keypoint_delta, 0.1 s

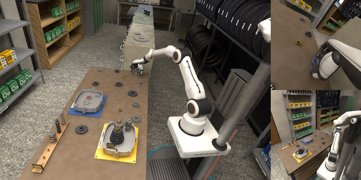R 88 832 1490, -3 100 2, -77 -4 64, 17, tips 25 38 155, 25 93 157, 9 61 95, -14 57 85, -30 57 76. Base. Camera 839, 6 57 82, 100 -10 0

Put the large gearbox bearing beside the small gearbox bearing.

R497490496488499509511500490t501505498i501494497m500500496r500501496l500501497 B500500500
